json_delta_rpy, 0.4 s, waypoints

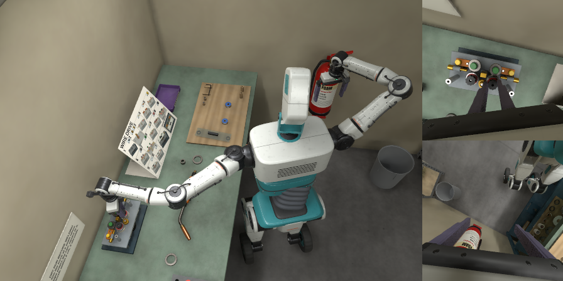R 381 -336 219, 0 0 -100, 0 100 0, 128. L 5 800 121, 0 0 -100, 100 0 0, 27. Base. Camera -730 395 1600, 58 -4 -82, -18 -98 -7

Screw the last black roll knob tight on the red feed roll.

{"right": {"position": {"x": 0.1, "y": 0.0, "z": -0.1}}, "left": {"position": {"x": 0.8, "y": -0.4, "z": 0.1}, "grip": 0.33}}
